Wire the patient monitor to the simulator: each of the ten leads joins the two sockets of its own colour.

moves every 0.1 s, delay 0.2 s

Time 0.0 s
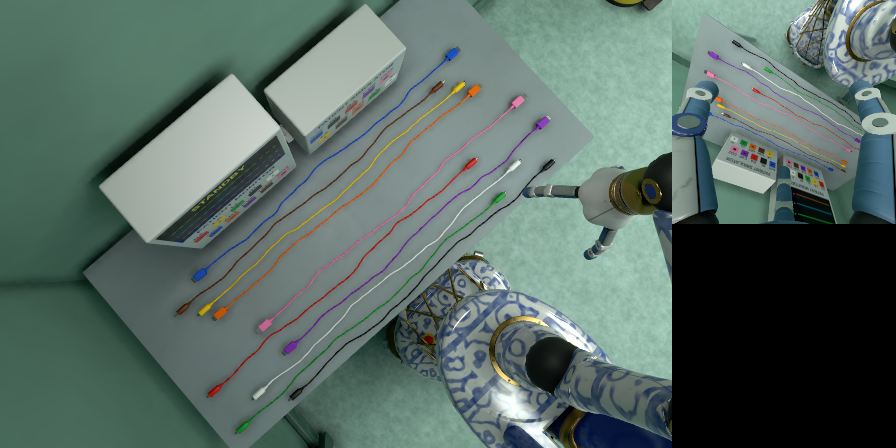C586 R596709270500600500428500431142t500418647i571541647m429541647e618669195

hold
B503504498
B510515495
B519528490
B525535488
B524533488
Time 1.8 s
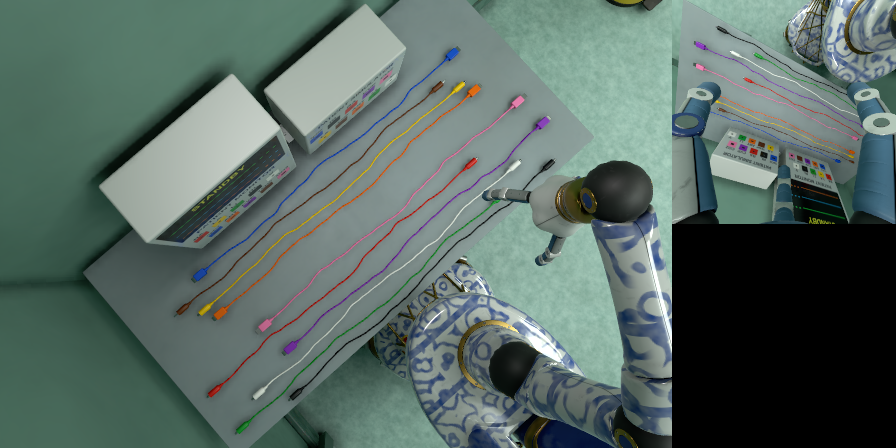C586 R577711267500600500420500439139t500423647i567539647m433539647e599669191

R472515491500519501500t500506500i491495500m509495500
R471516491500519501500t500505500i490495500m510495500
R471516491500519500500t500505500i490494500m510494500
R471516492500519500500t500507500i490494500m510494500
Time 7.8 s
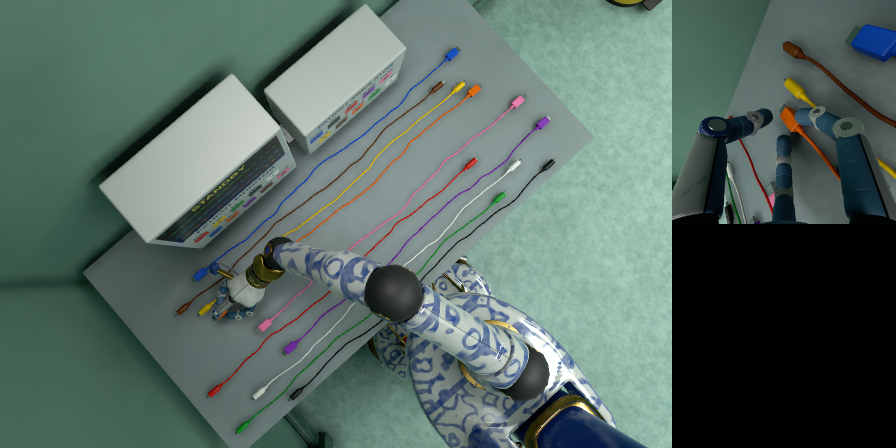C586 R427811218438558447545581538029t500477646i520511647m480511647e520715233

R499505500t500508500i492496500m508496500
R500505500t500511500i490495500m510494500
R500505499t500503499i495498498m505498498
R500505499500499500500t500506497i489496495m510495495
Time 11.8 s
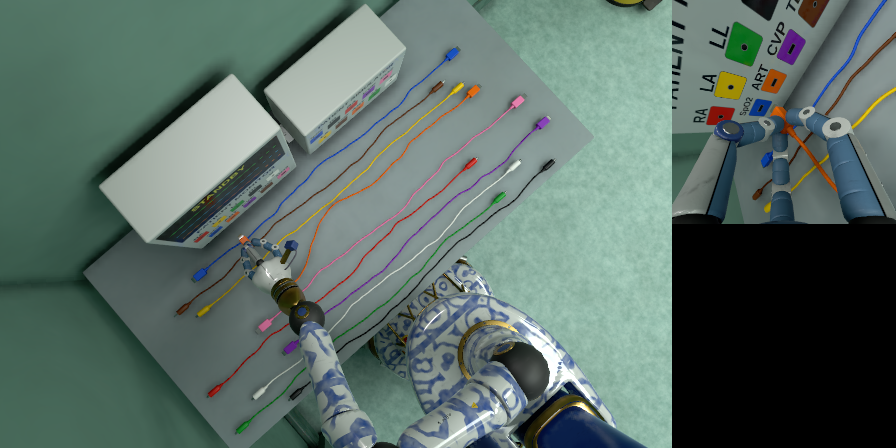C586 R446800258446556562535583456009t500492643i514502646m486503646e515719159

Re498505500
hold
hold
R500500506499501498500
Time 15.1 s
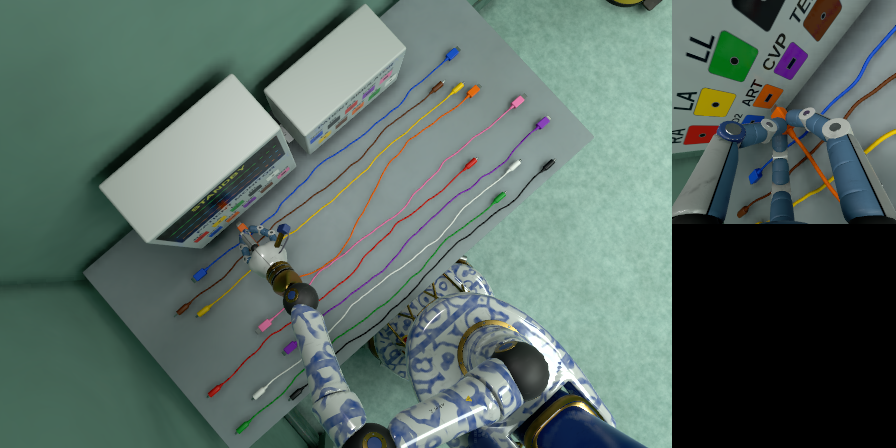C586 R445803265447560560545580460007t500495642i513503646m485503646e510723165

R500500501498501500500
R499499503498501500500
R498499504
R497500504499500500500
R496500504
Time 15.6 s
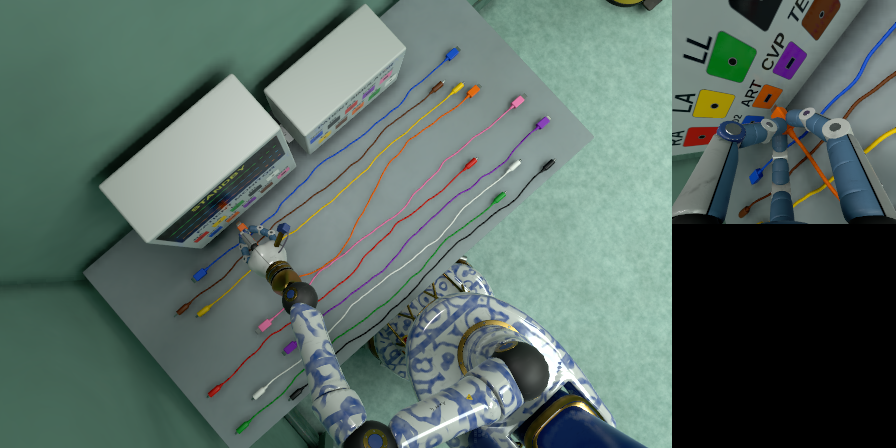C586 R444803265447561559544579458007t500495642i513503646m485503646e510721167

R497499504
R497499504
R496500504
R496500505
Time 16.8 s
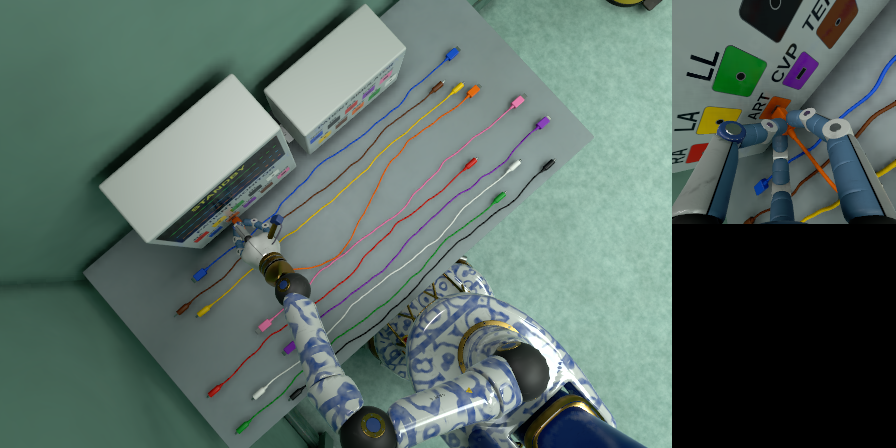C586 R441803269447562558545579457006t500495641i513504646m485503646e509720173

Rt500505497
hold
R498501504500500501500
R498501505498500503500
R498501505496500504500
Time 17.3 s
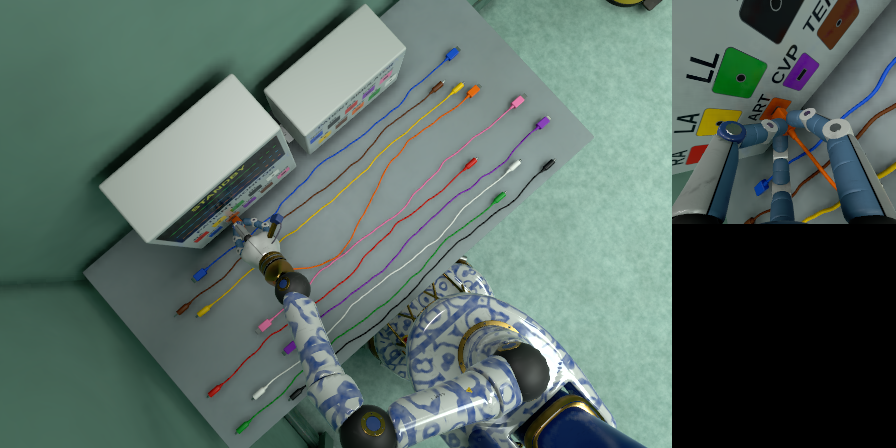C586 R441803269447562558544579457006t500496641i513504646m485503646e509720174

R497501505501499499500
R497501504507498493500
R496501502505503496500
R496500502499508502500
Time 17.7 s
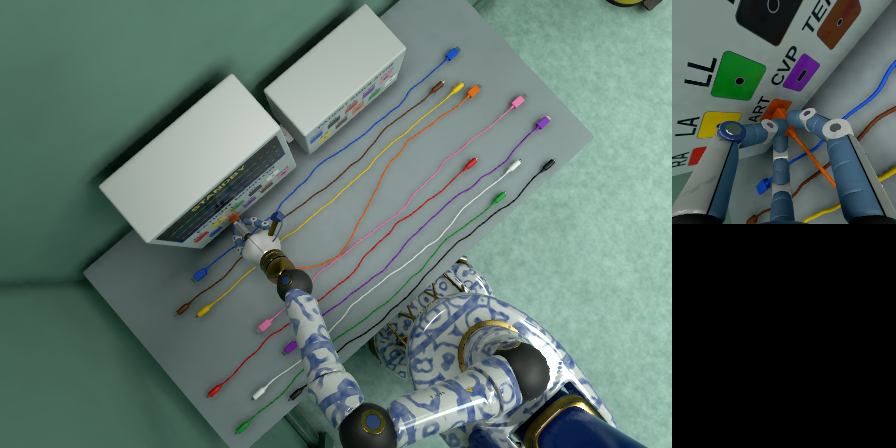C586 R440803270446562557545579457006t500496641i513504646m485503646e508720175

R498499505495502503500
R500500507495493501500
R500501505501494500500t500505498m526491485
R498502503507501500500
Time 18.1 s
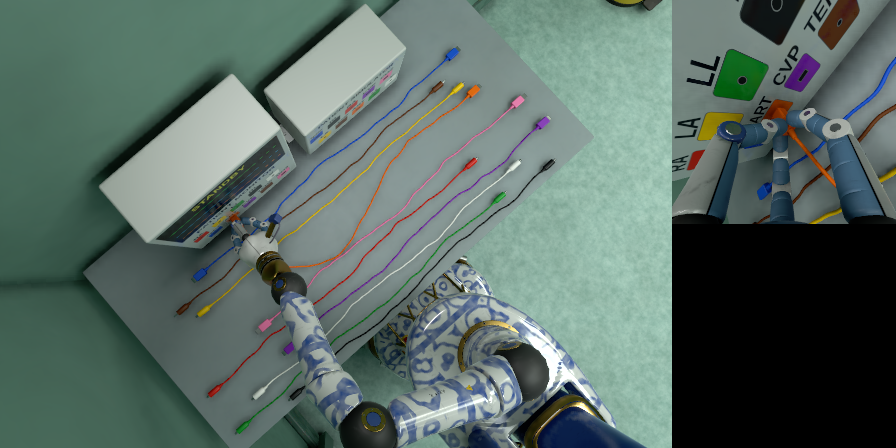C586 R440803270448563557544578455006t500496641i513504646m485503646e509719176

R497501502505503500500t500504498
R497501504499502500500
R498500505
R498500505
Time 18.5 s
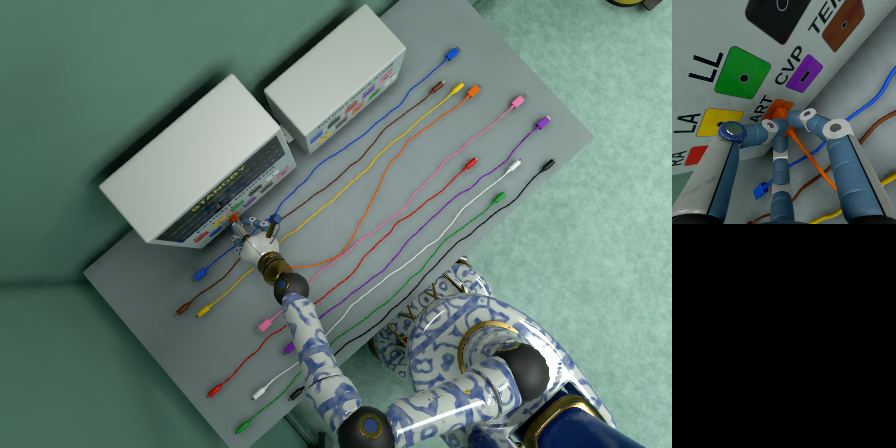C586 R440803270447561559545579459006t500496641i513504646m485504647e508722173

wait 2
Rt500502499i487496494m514495493
R498500504t500499500i499500500m501500500
R499499504i501500500m499500500
R499498503t500498501i501500500m499500500
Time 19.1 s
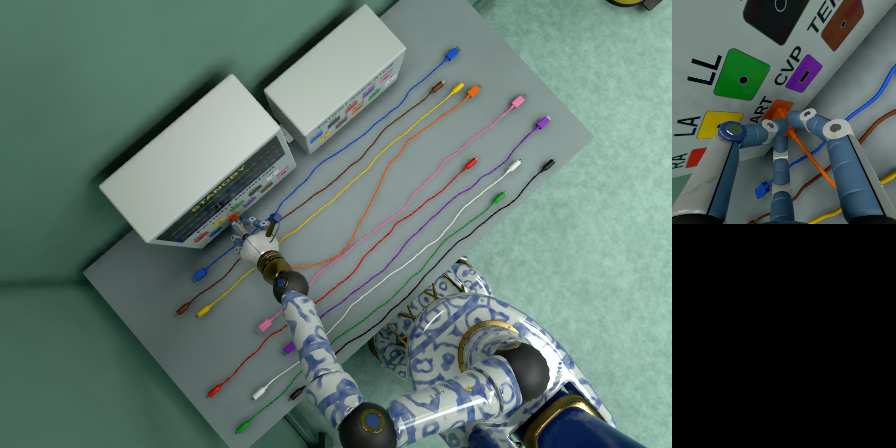C586 R440803270447562558545579457006t500496641i513505646m485504647e508720175

R501498500t500497500i502501499m500501499
R503498498t500496500i502501499m500501499
R505498495t500489502i506504500m497505499
R508497491t500487504i505505501m497506499
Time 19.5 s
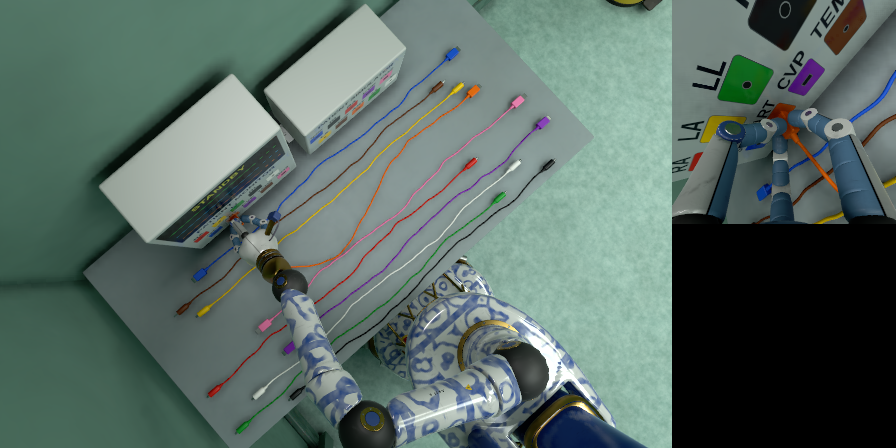C586 R440802271447562559544579457011t500494642i514505646m481505648e509719175

R514495484t500489504m498507499
R516493477499499500500t500492503m500503500
R506491472499493501500t500490501i506505500m496504500
R492491471500486501500t500489501i508505500m494504500
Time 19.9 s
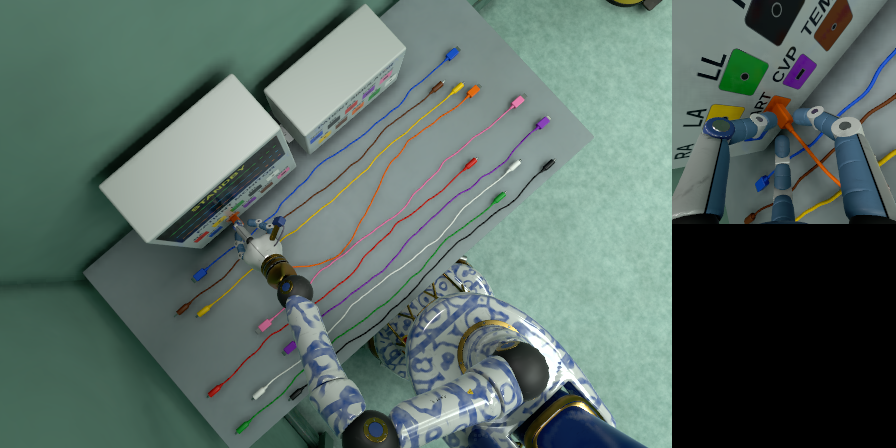C586 R443801267447561559544579457026t500482645i519510646m479511646e510718170

R481491473500482501500
R475492476500481501500
R473494479500481501500i502501500
R472497481500480501500t500499500e494505509
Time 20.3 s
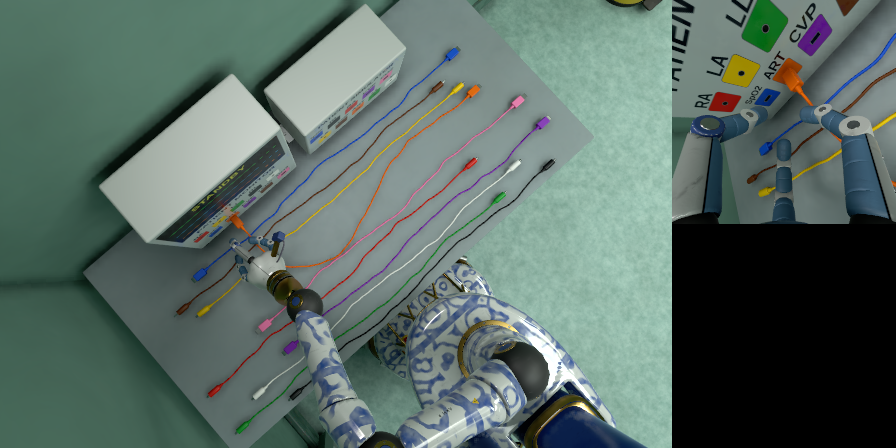C586 R441797255438561549550579465043t500470646i526515647m474515646e514716164

R472503484499480502500e490511513
R473508487499480502500e487515517
R473510488499480501500e487515521
R472511488499481501500e487517523
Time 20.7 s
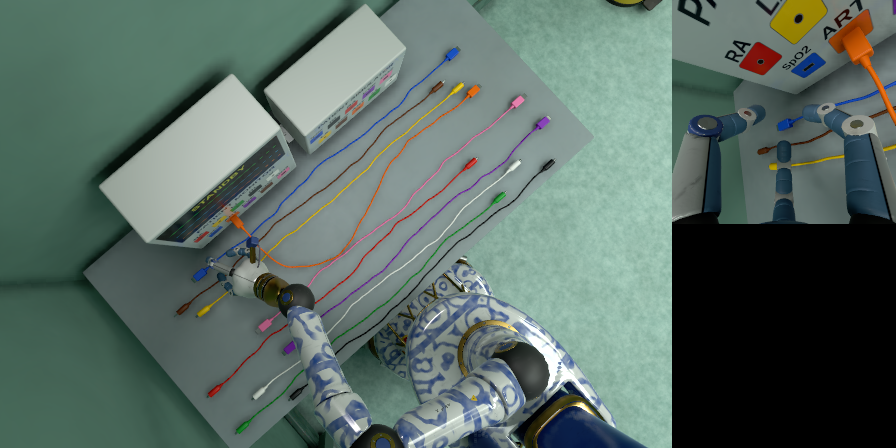C586 R429796246426560529557580480047t500468647i527515647m473516646e512718167

R471513489499483501500e487519524
R470517491499485501500e487523524
R474521494499491501500e489525518
R480523497e492524511
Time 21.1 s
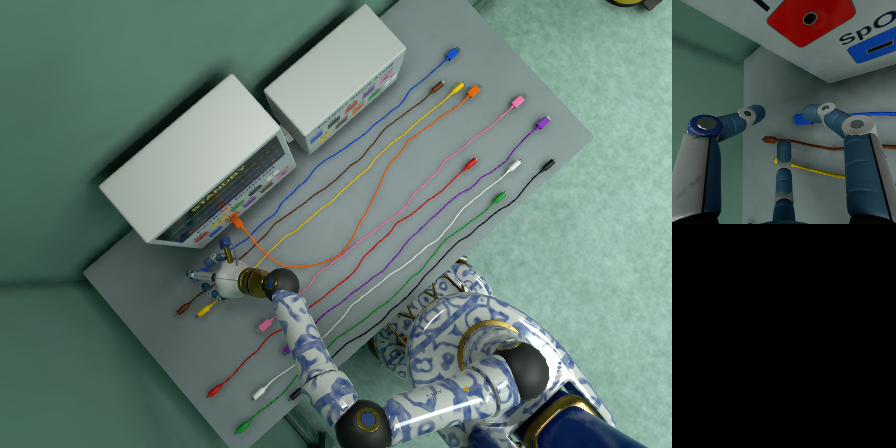C586 R416801241420559508559580494047t500468647i527516647m473516646e506724176

R488519498
R495513500
R500506499
R503502498
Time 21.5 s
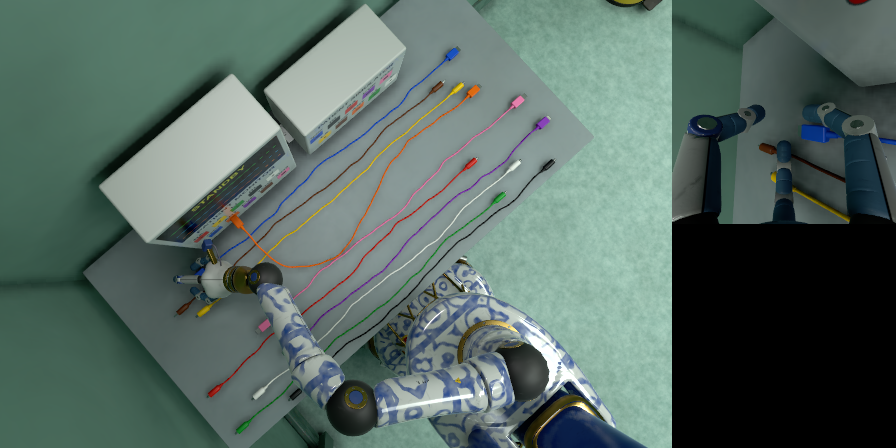C586 R408809238419559501559581499047t500468647i527516647m473516646e503734181

R504500497
R504500496
R503500496
R503499496
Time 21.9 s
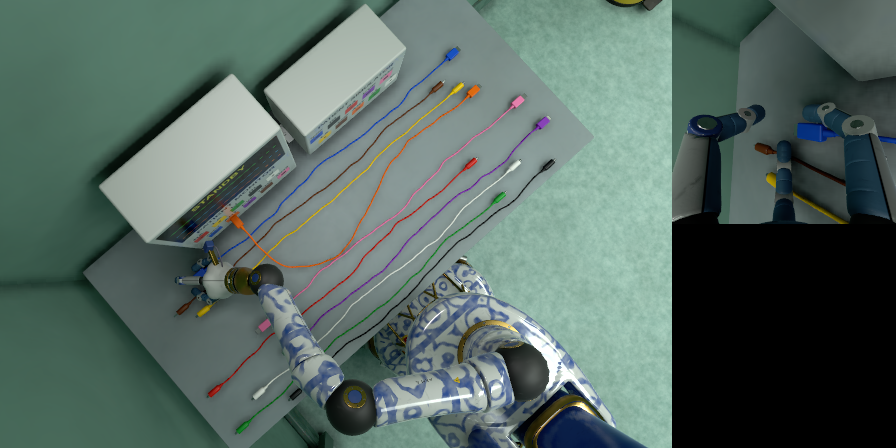C586 R408811238419559501559581498047t500468647i527516647m473516646e503734181

R504499496
R504499497
R502496499500499500500
R501492501t500503500i497499500m502499500
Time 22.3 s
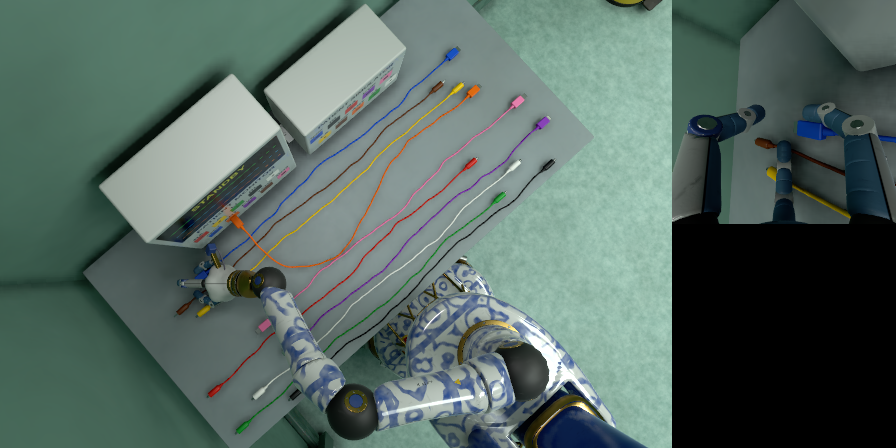C586 R410811236419559501559581498047t500468647i527515647m473516646e503733179

R504489503500498500500t500505500i496498500m504498500
R508487504500496500500t500505500i496498500e501494502
R514490506500494500500t500505500i496498500m504498500
R519496507500494500500t500504500i496498500m503498500
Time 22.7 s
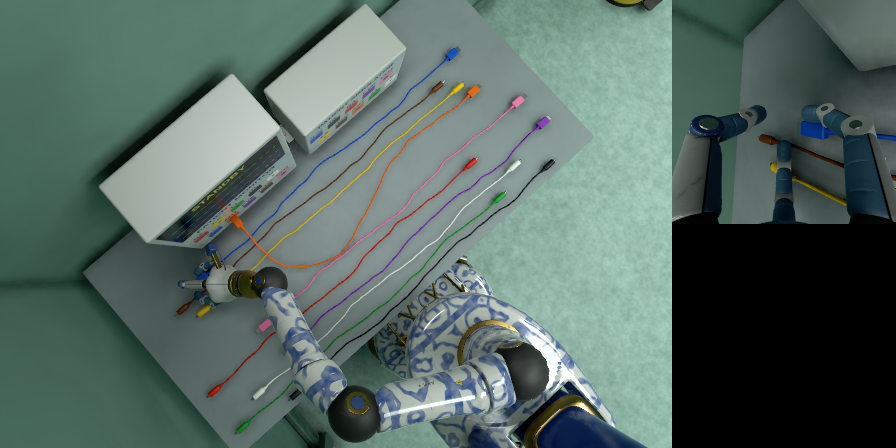C586 R411808236419559499559581499043t500471647i526515647m474515646e504731179

R519499507500494500500t500501500i499500500m500499500
R516500505500495500500t500505498i493496497m506496498
R512500504500496500500t500501500i499499500m501499500
R508500503500497500500t500504499i495497499m504498499
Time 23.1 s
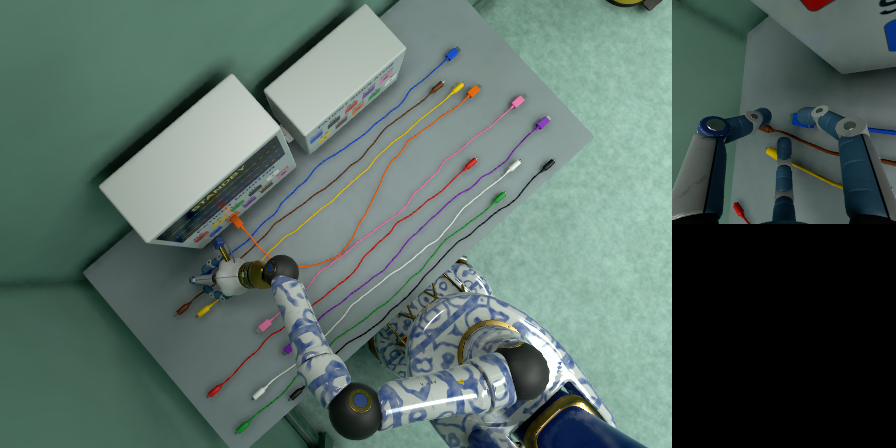C586 R418805238419559493558581504034t500476647i522513647m478513646e504728181

R504499502t500509497i489494495m511494495
Rt500501500i499499500m501499500
Rt500496502i504502502m497502502
hold
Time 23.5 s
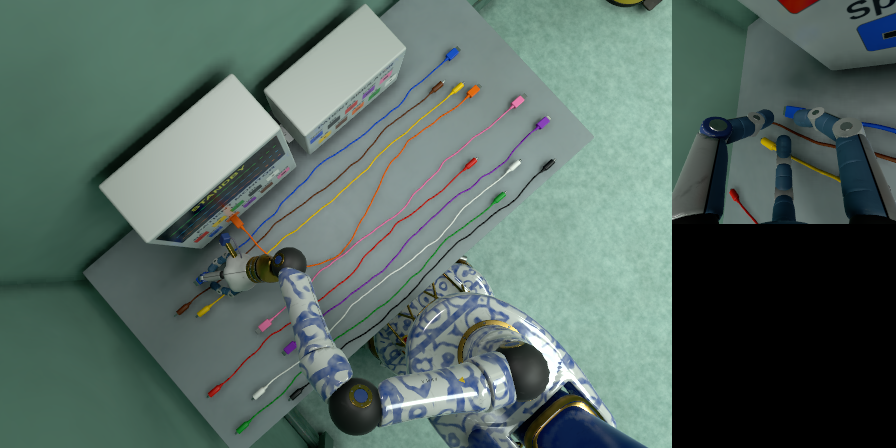C586 R421805239419558490558581507022t500481645i516509645m483510645e504728183

Rt500495501i506504502m495503502
R498500499500501500500t500491500i508505501m492505501
R495501499500502500500t500491500i508505500
R491501498500503500500m494503500
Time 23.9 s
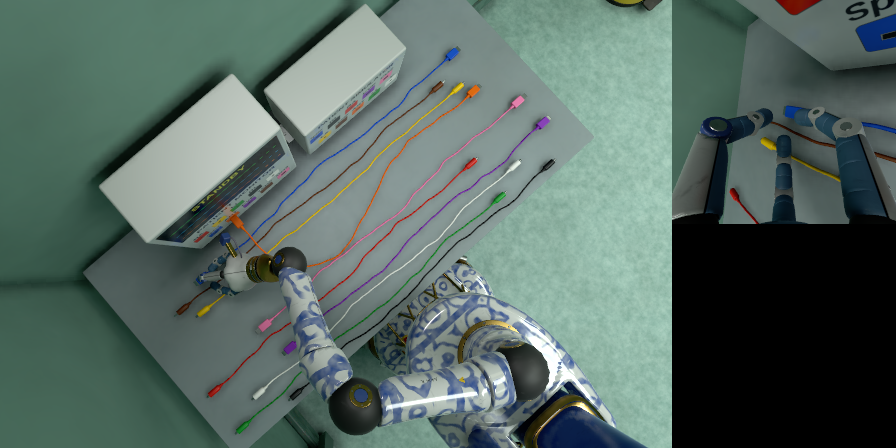C586 R421805239420558489558581507030t500477647i519511646m480511646e504728183

R489501498500504500500e499506494
R488501499500505500500
R488501499500505500500
R488503498501505500500
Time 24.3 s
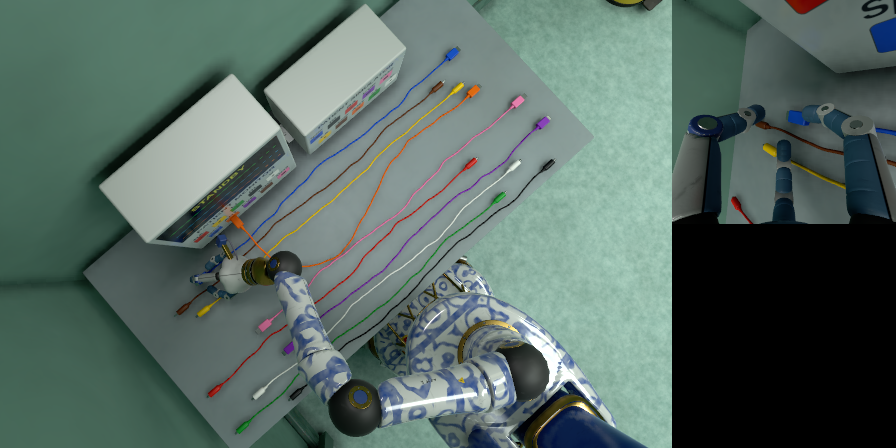C586 R418806239419559493558581505047t500468647i527516647m473515647e504729182

R490505498501505500500
R493507498
R496508500500502500500
R498507500500502500500
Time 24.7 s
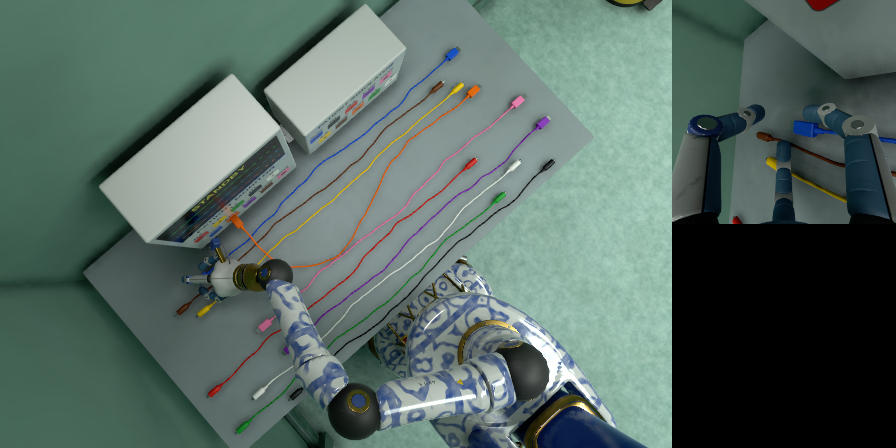C586 R413807238419559499559581501048t500468647i527516647m473515647e504731180

R500506499
R502503498
R503501498
R503499497
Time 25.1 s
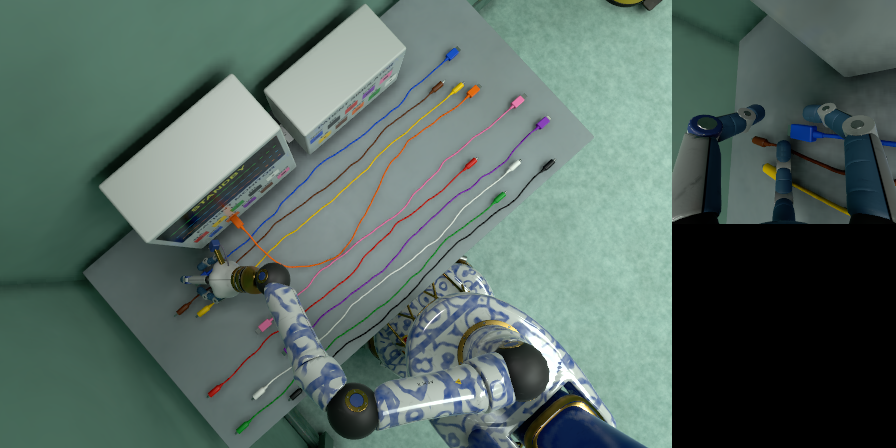C586 R412810238419559501559581500048t500468647i527516647m473515647e503732180

R503500496
R504500496
R504500496e501500494
R504499496e501501493
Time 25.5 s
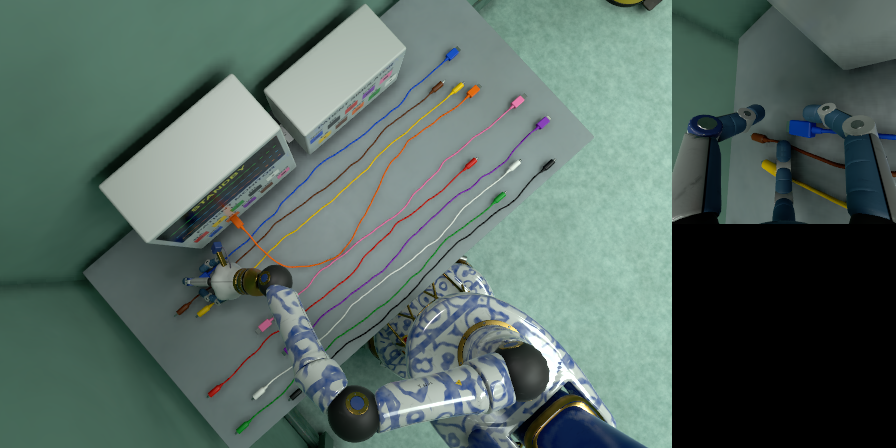C586 R413811237419559501559581500048t500468647i527516647m473515647e504732179

R503500497
R503500498
R502499498
R501496499
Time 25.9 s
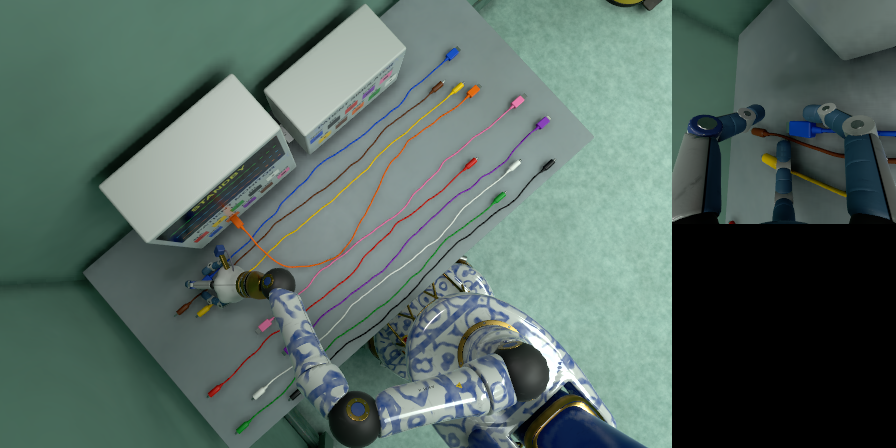C586 R415811235419559501559581500048t500468647i527516647m473515647e504732176

R501492501500499500500t500503500i498498500m503499500
R503488503500497500500t500506500i496497500m505498500
R507487505500494500500
R514492509500491500500t500506500i496498500m505497500
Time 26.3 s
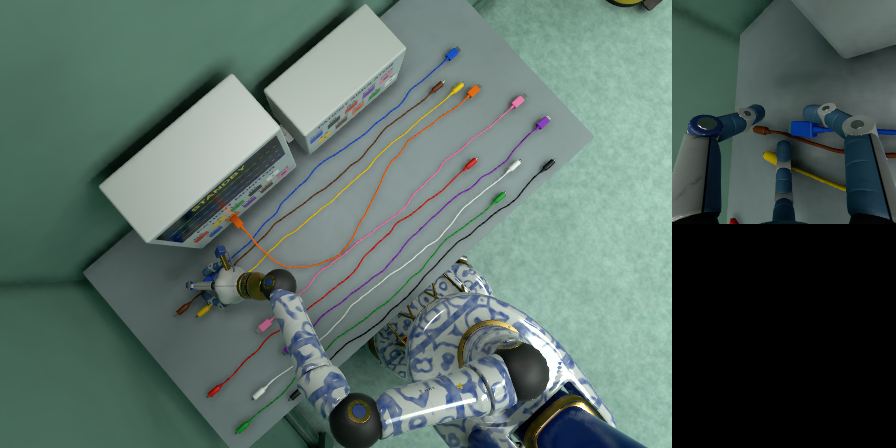C586 R415809235419559500559581500047t500468647i527516647m473515647e504731176

R518497511500488500500t500504500i496498500m504497500
R517499510500488500500t500503499i496498499m504498499e497502518
R515500508499490500500t500508497i489494496m510494496e497504515
R511501506499493500500t500502499i498499499m502499499
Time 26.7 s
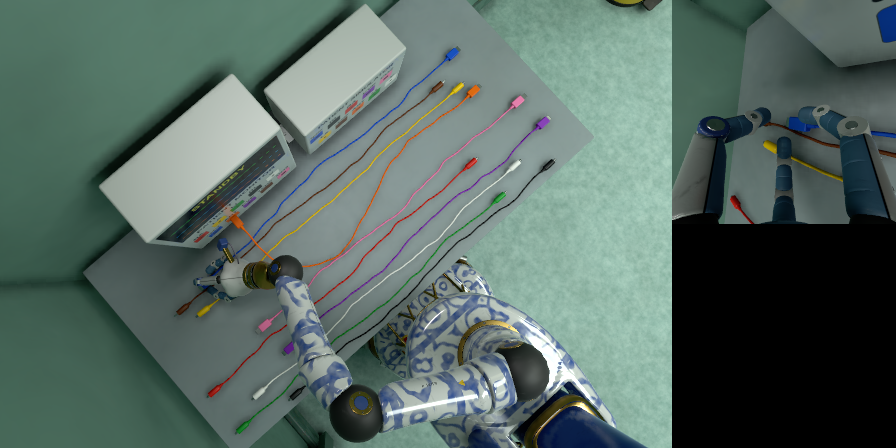C586 R420806238420559491558581507034t500476647i522513647m479512647e504728182

R507500505500495500500t500506498i493496497m508496497
R504500502t500496502i504502502m496502502
hold
hold
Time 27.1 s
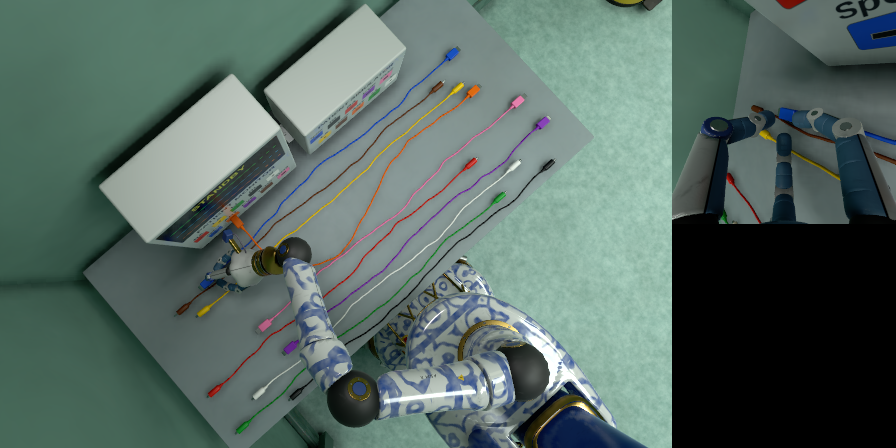C586 R425806240421559482557581513021t500481645i516509644m485509645e503729187

hold
R496502499500499500500t500498500i502501501m497502501
R491505497500497500500
R487508496500496500500m498501500
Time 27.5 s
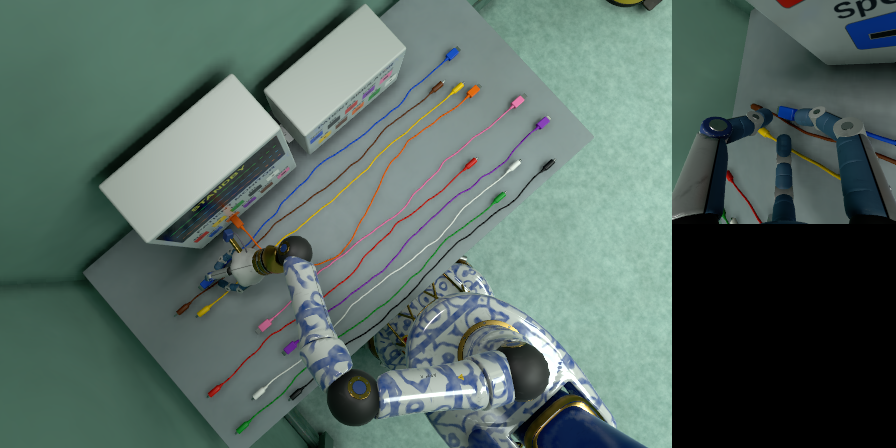C586 R425806240421559481557581514029t500477647i519511646m481511646e503729187

R486509495500496500500
R488510495500497500500
R492510497
R496508499
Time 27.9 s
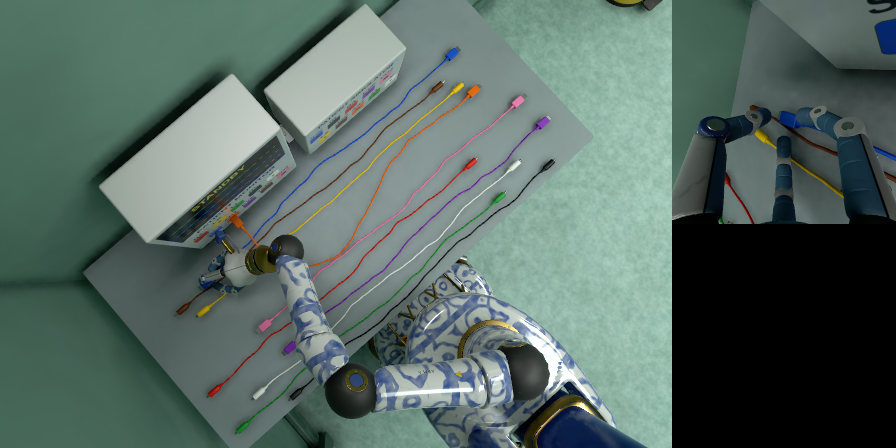C586 R420809239422559477556581517032t500476647i521512647m479512647e502732189

R498507499t500503500i497498500m502499500
R499506499t500509500i492496500m507496500e498508500
R500506500t500512500i489494500m510495500
R499505500t500508500i495497500m510497501
